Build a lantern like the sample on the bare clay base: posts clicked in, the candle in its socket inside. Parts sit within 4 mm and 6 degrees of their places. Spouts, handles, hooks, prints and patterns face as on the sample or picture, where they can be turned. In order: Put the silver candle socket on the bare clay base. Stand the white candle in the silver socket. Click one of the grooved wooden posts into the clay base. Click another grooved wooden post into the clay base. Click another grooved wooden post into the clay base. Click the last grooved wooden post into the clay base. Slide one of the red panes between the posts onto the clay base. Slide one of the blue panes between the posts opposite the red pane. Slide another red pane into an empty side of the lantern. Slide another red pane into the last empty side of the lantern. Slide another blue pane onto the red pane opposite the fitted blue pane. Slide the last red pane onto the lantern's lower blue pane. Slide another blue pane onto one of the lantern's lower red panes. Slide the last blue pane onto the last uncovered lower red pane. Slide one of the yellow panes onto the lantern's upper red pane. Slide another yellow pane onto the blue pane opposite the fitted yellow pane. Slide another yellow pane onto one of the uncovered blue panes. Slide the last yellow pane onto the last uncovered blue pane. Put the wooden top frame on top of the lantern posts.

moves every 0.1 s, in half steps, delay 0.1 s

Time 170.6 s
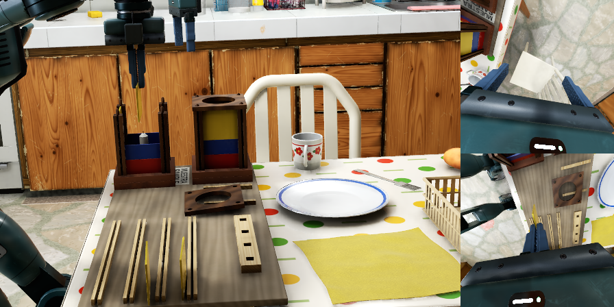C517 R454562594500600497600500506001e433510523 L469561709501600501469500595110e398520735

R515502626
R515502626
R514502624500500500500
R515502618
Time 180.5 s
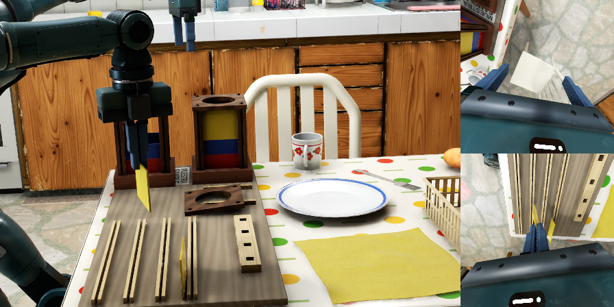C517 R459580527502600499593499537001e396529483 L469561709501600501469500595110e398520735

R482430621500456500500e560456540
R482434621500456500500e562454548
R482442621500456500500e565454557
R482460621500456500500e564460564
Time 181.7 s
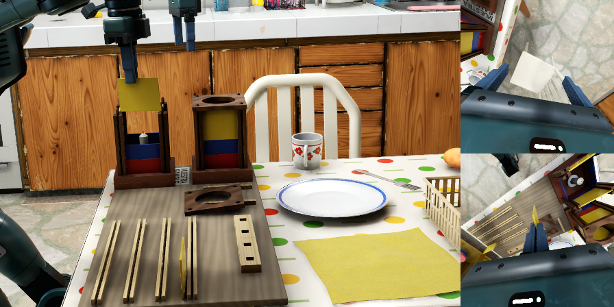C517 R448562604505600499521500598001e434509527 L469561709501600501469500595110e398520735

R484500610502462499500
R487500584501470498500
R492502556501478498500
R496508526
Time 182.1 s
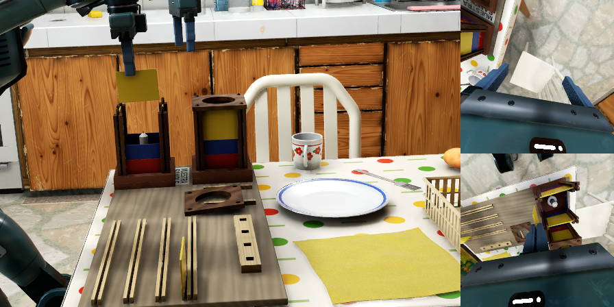C517 R445562625506600501495500600001e439508548 L469561709501600501469500595110e398520735

R500514508
R502514499500500500500
R500510500
R500506500
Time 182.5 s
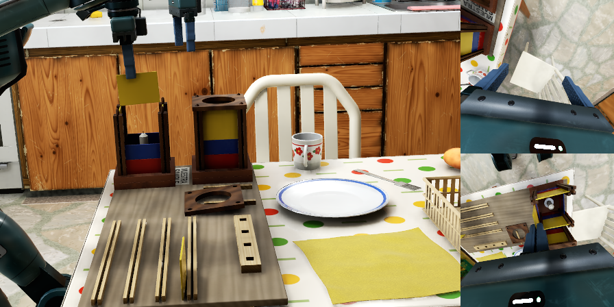C517 R445564627506600501492499600001e440510551 L469561709501600501469500595110e398520735

hold
hold
hold
R499502498
R498506499
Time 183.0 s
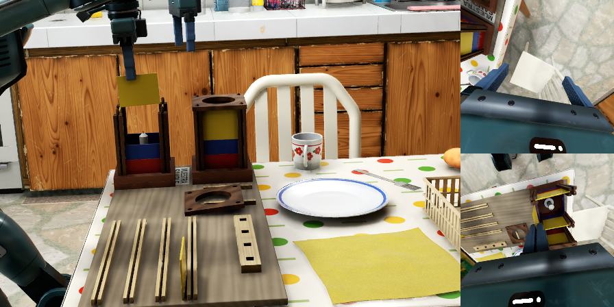C517 R445565627506600501492499600001e440510551 L469561709501600501469500595110e398520735

R498508499
R499510498
R500510500
R500510500
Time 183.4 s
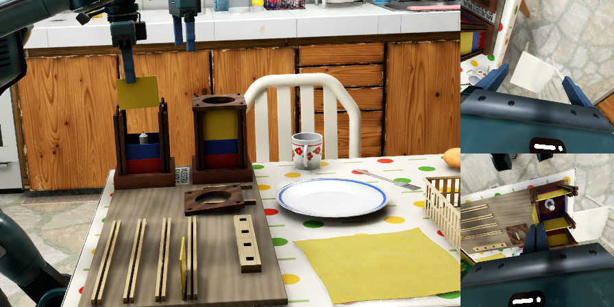C517 R445567626506600501492499600001e440511551 L469561709501600500469500595110e398520735

R500510500
R500510500
R500508500
R500508500
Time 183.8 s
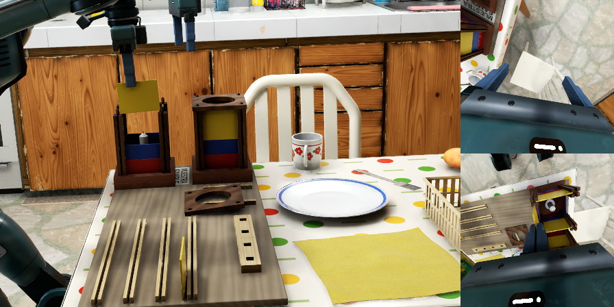C517 R445569626506600501492499600001e440512551 L469561709501600501469500595110e398520735

R498506501
R498504501
R498504501501500502500
R500504500499500504500
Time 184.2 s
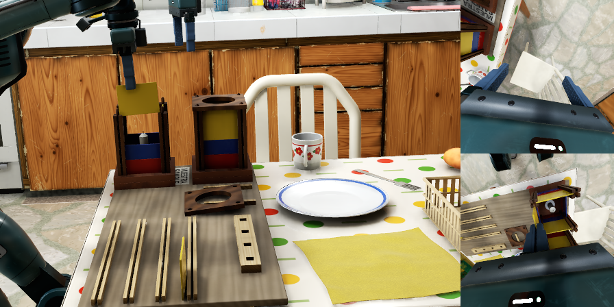C517 R444570627506600501492499600001e441513551 L469561709501600501469500595110e398520735

R502506499500500506500
R504506499500500506500
R504506499499500504500
hold
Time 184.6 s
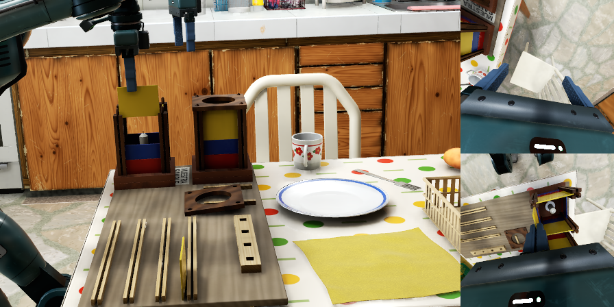C517 R445571627502600501493499600001e441514551 L469561709501600501469500595110e398520735

hold
hold
R500514500
R500532500
R500552500
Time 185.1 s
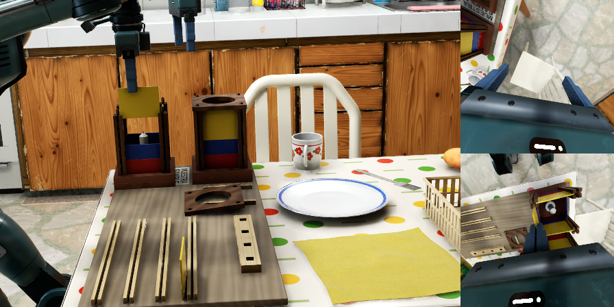C517 R445572627502600501493499600001e441515551 L469561709501600501469500595110e398520735

R502562499
R500556500
R499540498
R499522498
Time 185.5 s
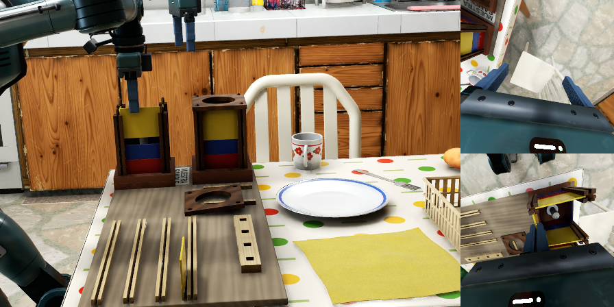C517 R445584627501600501493499600001e443521552 L469561709501600501469500595110e398520735

R499512498
hold
hold
R502500499498502501512
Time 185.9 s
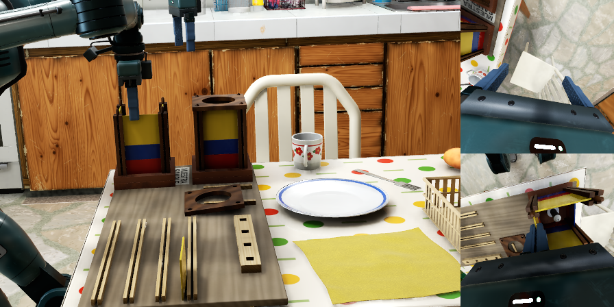C517 R445587627502600501493499600001e443522552 L469561709501600501469500595110e398520735

R502496499
R500484500500500500500
R500474500
R501470498
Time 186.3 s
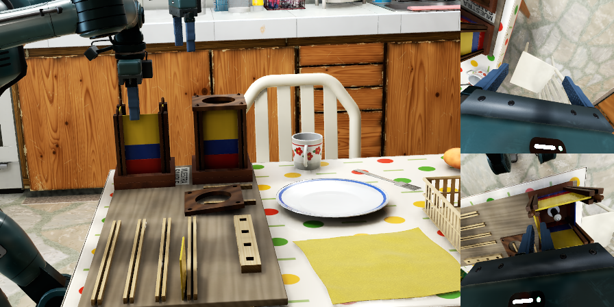C517 R445586627501600500493500600013e443522552 L469561709501600501469500595110e398520735

R504474491500504500500e496480491
R509484464500514500500
R516494436500526500500
R525500407500538500500
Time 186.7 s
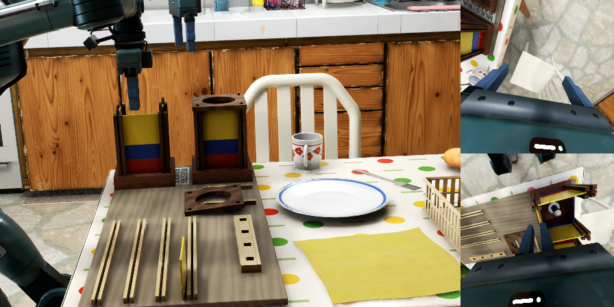C517 R446580624501600500497500600013e442518549 L469561709501600500469500595110e398520735

R530500387500544500500
R532500378500546500500
R532500378500548500500e459502393
R530500378499548502500e454502403
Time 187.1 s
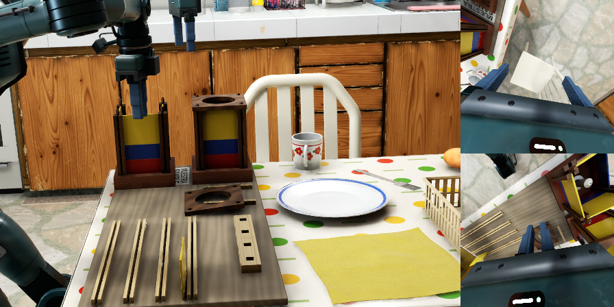C517 R452580601502600501527499596013e437519527 L469561709501600500469500595110e398520735

R530500380499548502500e446502407
R532500380500548500500
R532500378500548500500
R532510378498546501500
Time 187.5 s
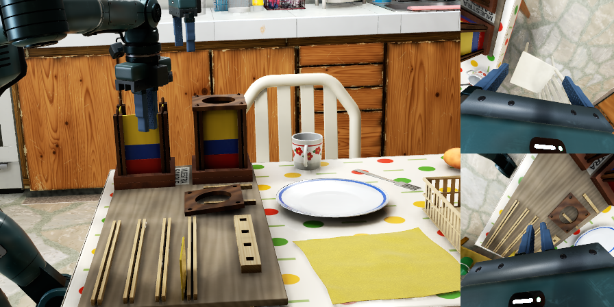C517 R459580575501600501559499580013e426520507 L469561709501600500469500595110e398521735

R532520378498546501500
R532530380498548501500
R530536378498548501500e452516459
R530538378498548499500
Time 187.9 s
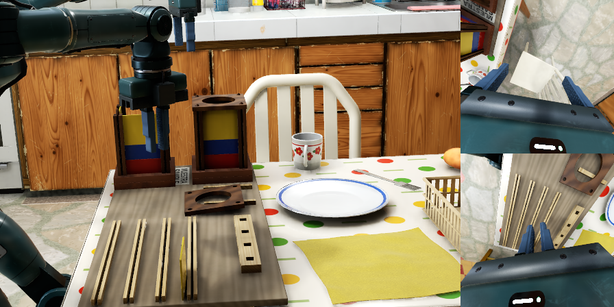C517 R465584549500600500583500555013e414525494 L469561709501600500469500595110e398521735

R532536380499546498500
R532538378500546500500
R531538382500546500500
R525538398498540499500
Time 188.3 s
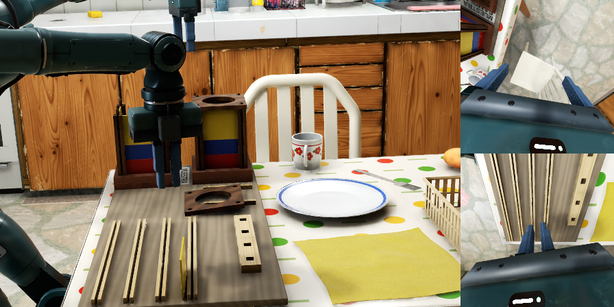C517 R472592523500600500597500523013e406529488 L469561709501600500469500595110e398520735

R520538420498532499500
R512538453499518498500
R506534482500508500500
R501526498
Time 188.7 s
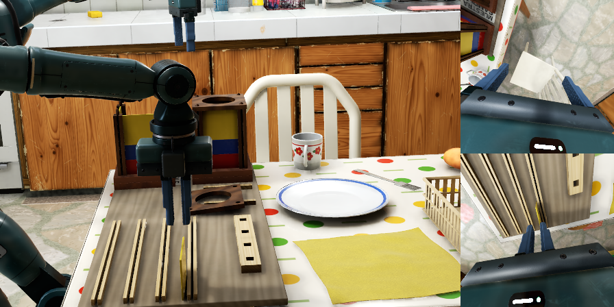C517 R476600505500600500600500500013e404532486 L469561709501600500469500595110e398520735

R502514501
R502506499
R500502500
hold
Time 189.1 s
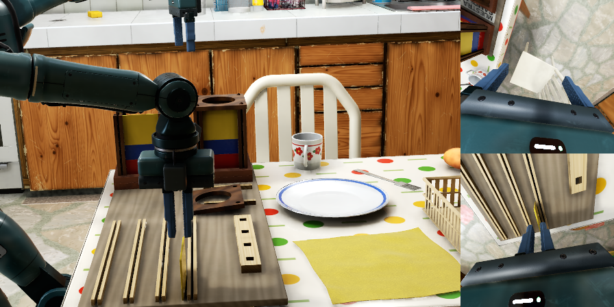C517 R476604505500600499600500499013e405533487 L469561709501600501469500595110e398520735

hold
R501518502499498498500
R503534503e505500505
R503534503e510500506
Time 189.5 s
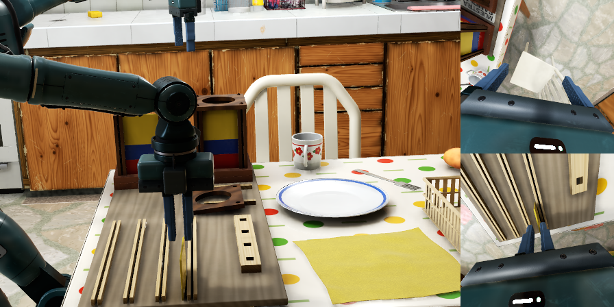C517 R476607505501600499600499500013e405534487 L469561709501600501469500595110e398520735

R502520501500500500487e505504503
R500510500
R500504500
hold
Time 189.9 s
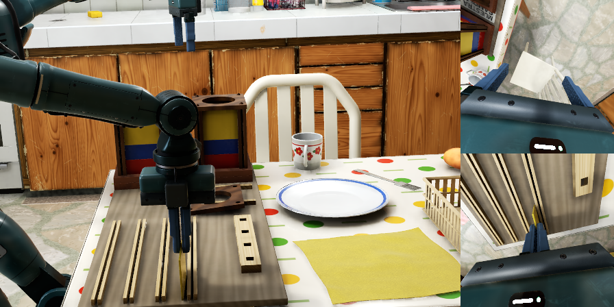C517 R476611505501600499600499500002e406534488 L469561709501600501469500595110e398520735

R500498500
R500482500
R500462500
R499442502
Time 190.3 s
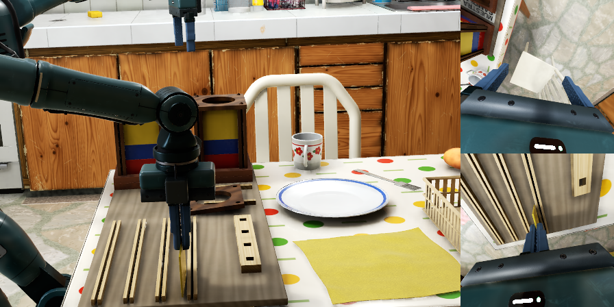C517 R477608505501600499600499500001e406534487 L469561709501600501469500595110e398520735

R498432507500498500500
R494428524500492500500
R489428551500484500500
R481426584500472500500
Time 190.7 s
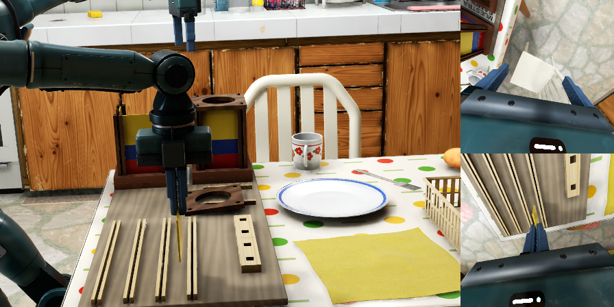C517 R475594509501600499600499504001e404531486 L469561709501600501469500595110e398520735

R475426610498464501500e518470514
R473428623498460501500e528466521
R471430626498460501500e537464530
R471428624500460500500e541462537
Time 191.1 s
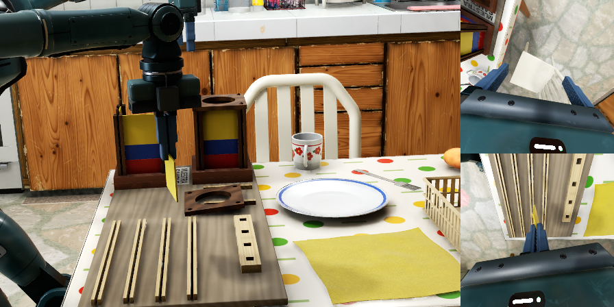C517 R470578532502600498595498530001e407525489 L469561709501600501469500595110e398520735

R471428626500460500500e545458544
R471438626501458502500e552460555
R471452626498458501500e554462562
R471474624500460500500e553468569
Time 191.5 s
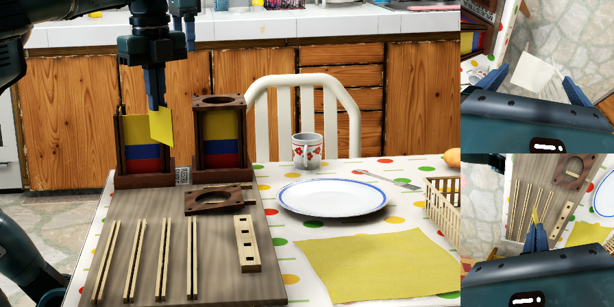C517 R464564559503600498582499557001e417516498 L469561709501600501469500595110e398520735

R471490624500460500500
R471500624500460500500
R471502626500458500500
R471502626500458500500e544486596
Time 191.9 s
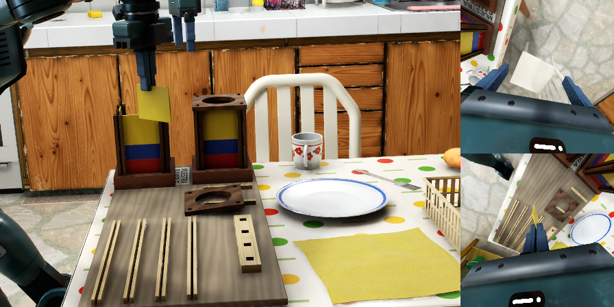C517 R458562586504600498562499579001e428511514 L469561709501600501469500595110e398520735

R471500626502460499500e537486602
R471500626501460498500e531488608
R473500623499460498500
R473500623499460498500
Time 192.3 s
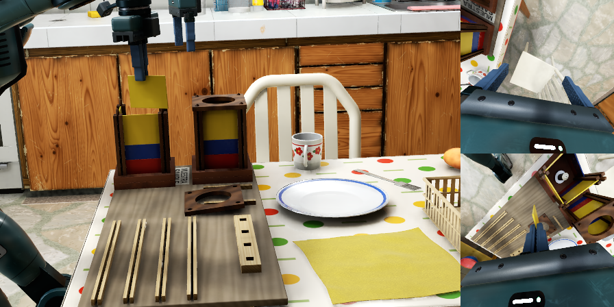C517 R452562612505600499535499594001e437508536 L469561709501600501469500595110e398520735

R471500624502460499500
R471500624502460499500
R473500617501462498500
R479502592499468498500
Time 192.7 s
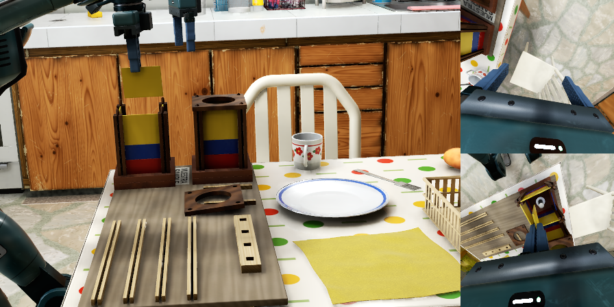C517 R446562639505600500507500600001e439509561 L469561709501600501469500595110e398520735

R486502564499478498500
R494506533502490499500
R499512513502496499500
R501516502
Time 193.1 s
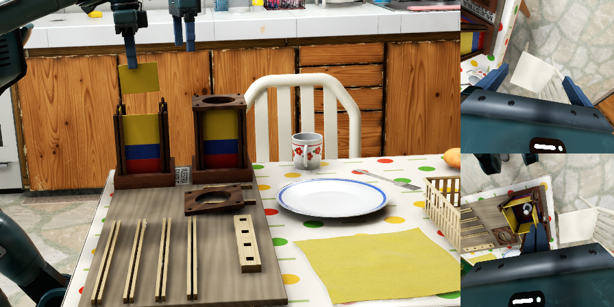C517 R443563651506600501493500600001e437510575 L469561709501600501469500595110e398520735

R500512500
R501506498
hold
hold
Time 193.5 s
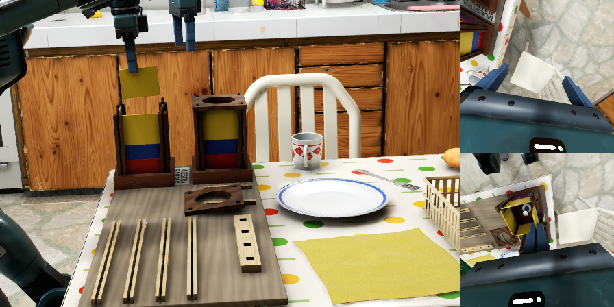C517 R443565651506600501493500600001e437511575 L469561709501600501469500595110e398520735

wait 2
R500504500500502500500
R502510499
R500512500
R500512500
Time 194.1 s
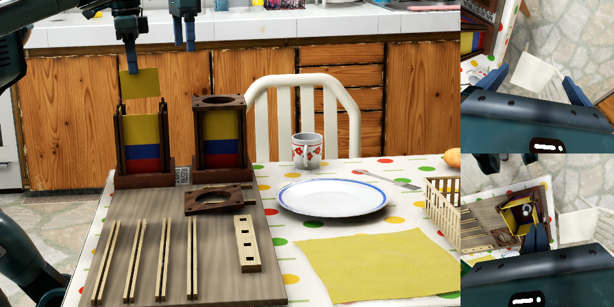C517 R443566650506600501494500600001e437512575 L469561709501600501469500595110e398520735

R500512500
R500512500
R500510500
R500508500e499498498
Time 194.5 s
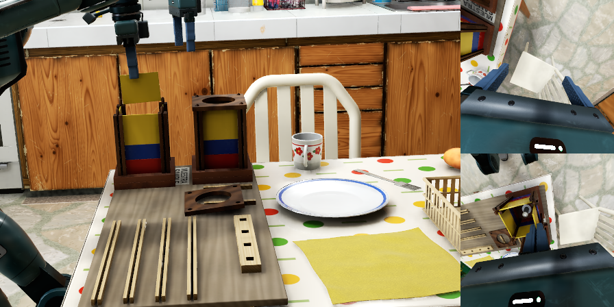C517 R443569651506600501493500600001e438513575 L469561709501600501469500595110e398520735

R498504499501500502500e499496498
R498502499
R500504500499500504500
R502506499500500506500
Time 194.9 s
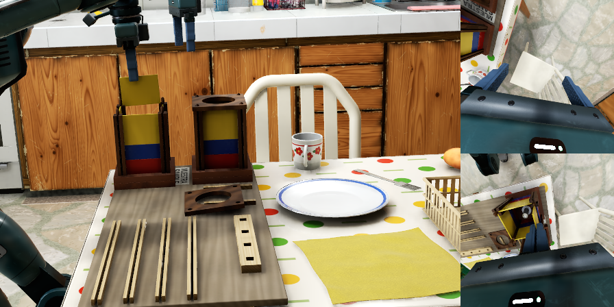C517 R443570651505600501494499600001e438513575 L469561709501600500469500595110e398520735

R504506499500500506500
R504506499499500504500
hold
hold
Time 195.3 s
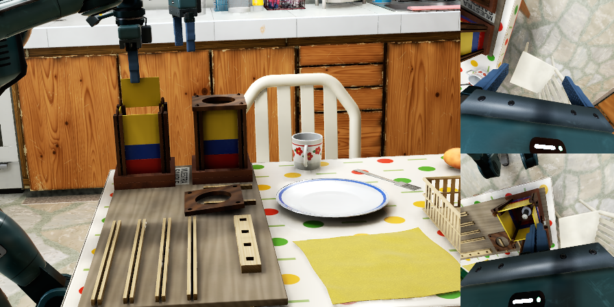C517 R444571651502600501493499600001e438515575 L469561709501600501469500595110e398520735

hold
R499516498498502501500
R499532498
R501552498
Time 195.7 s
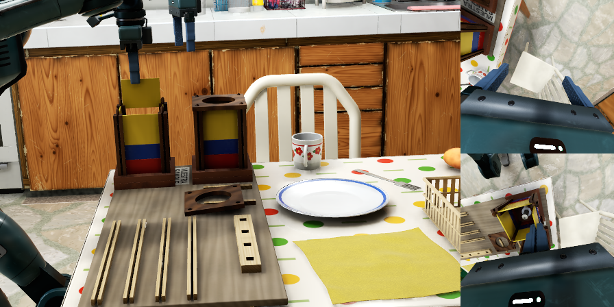C517 R444572651501600501494499600001e438515575 L469561709501600500469500595110e398520735

R501562498
R501556496
R501542496
R501526496499502502500
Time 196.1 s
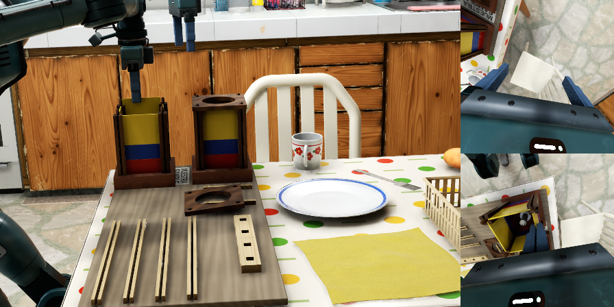C517 R444584651501600501493500600001e440521576 L469561709501600500469500595110e398520735

hold
R501504498
hold
hold
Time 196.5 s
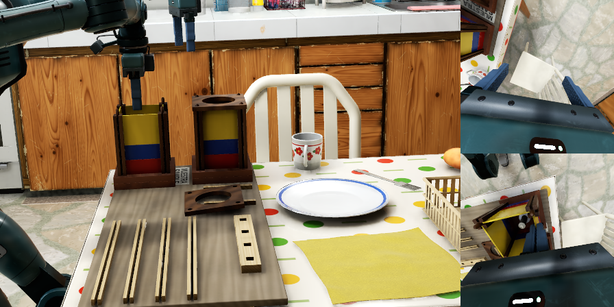C517 R444587650500600500494500600001e440523576 L469561709501600500469500595110e398520735

R501500498498500501512
R499496498
R500478500500502500500
R501458502
R500452500
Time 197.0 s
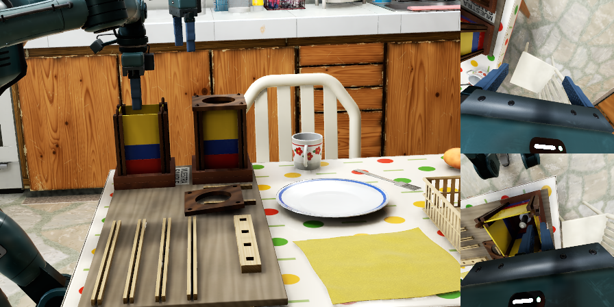C517 R444585650500600500494500600013e440522576 L469561709501600501469500595110e398520735

R502458499
R503474497
R510490489500500500525
R531498467499500498500
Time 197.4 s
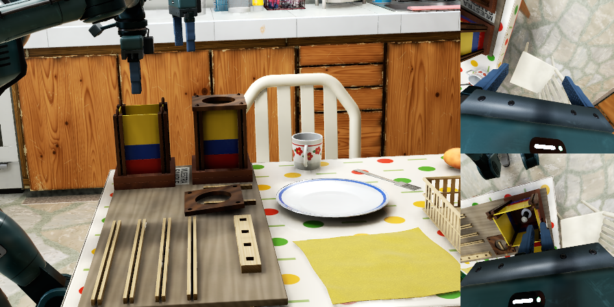C517 R444577650500600500494500600013e439518575 L469561709501600500469500595110e398520735

R555500442499500496500
R576500420501500496500
R587500407500500494500
R590500402500500494500
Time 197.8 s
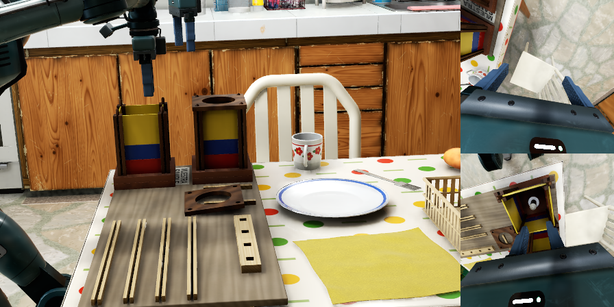C517 R454576639503600500494500600038e441518565 L469561709501600500469500595110e398520735

R590502404500500494500
R590514404500502494500e498504430
R587532407498502494500
R573562423498500494500
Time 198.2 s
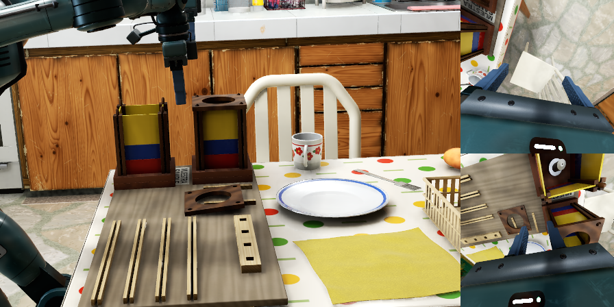C517 R474577618507600501495500600038e442519548 L469561709501600500469500595110e398520735

R553592443
R531608467499500496500
R511610489
R500602500
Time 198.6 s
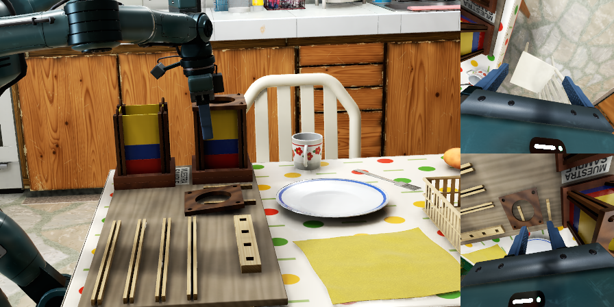C517 R486595605510599500495501600038e443528541 L469561709501600501469500595110e398521735

R498590501
R500564500
R500542500
R501520502
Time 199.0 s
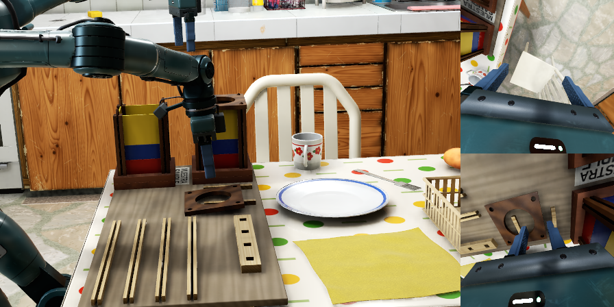C517 R486614605511599499495501600038e443538543 L469561709501600501469500595110e398521735

R500508500
R500502500
hold
hold
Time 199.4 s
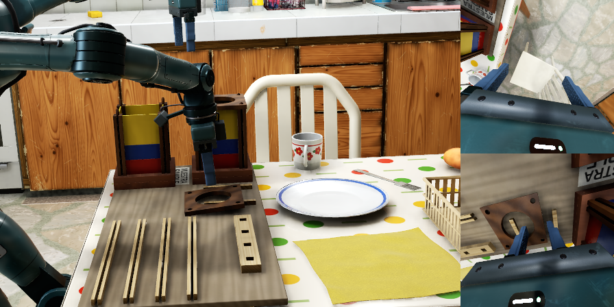C517 R486616605511599500495501600038e443539544 L469561709501600501469500595110e398520735

hold
R500518500502498499500
R501536502504498499500
R502536501
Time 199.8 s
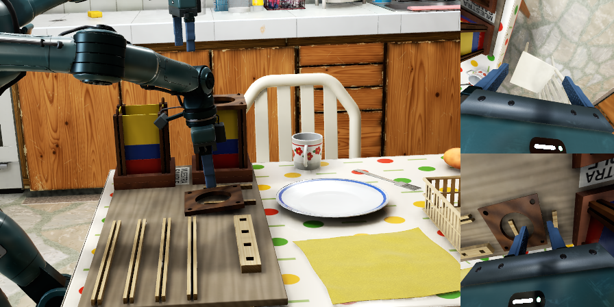C517 R486619605511599501494500600038e443540544 L469561709501600500469500595110e398520735

R502522501502500499462
R500510500
hold
hold
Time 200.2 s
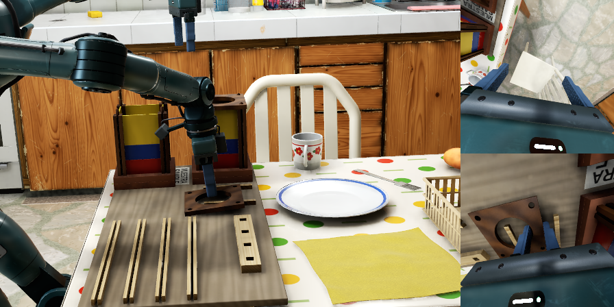C517 R486623605512599502494499600022e443543544 L469561709501600501469500595110e398521735

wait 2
R500496500
R500478500
R500452500
R502418499
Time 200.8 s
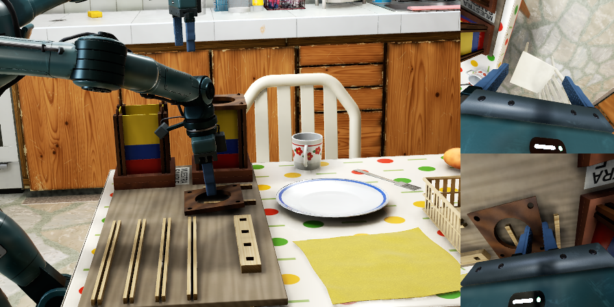C517 R486622605511599502494499600021e443543543 L469561709501600501469500595110e398521735

R500390500
R501376502
R494376508499500502500e496432499
R478380526499500504500e495434512
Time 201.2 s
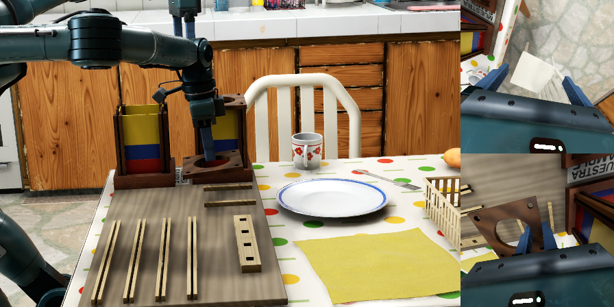C517 R486600605512599502494499600021e443532540 L469561709501600501469500595110e398521735

R457388549e497442528
R433420576499498504500e498456546
R419452592500498506500
R411480600498500509500
